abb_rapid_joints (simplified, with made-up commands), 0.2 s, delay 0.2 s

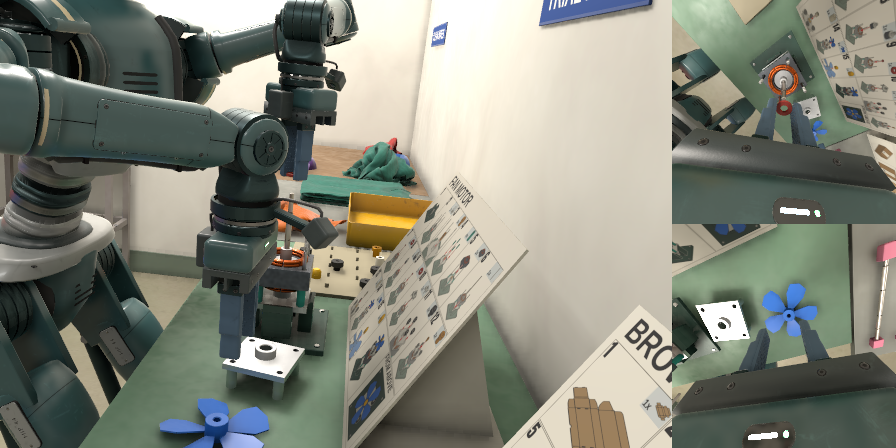R joints 92 73 -100 124 -95 82 -129, 361 -300 125, 1 1 -100, 1 -100 -1, 43. L joints 112 13 -95 106 -69 84 -39, 348 -19 257, 0 0 -100, 77 -64 0, 21. Torso joints 379. Base. Camera 520 -864 421, -12 96 -27, 98 15 11
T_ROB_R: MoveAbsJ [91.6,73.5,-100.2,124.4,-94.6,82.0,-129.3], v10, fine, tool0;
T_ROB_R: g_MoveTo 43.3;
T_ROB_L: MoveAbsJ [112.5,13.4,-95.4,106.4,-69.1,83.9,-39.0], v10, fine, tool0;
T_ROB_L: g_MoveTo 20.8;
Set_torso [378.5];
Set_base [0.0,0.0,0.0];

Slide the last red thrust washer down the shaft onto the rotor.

T_ROB_L: MoveAbsJ [110.1,13.0,-97.5,107.6,-72.3,81.6,-38.5], v80, fine, tool0;
T_ROB_L: g_MoveTo 0.3;
Set_base [-0.1,-0.1,0.0];
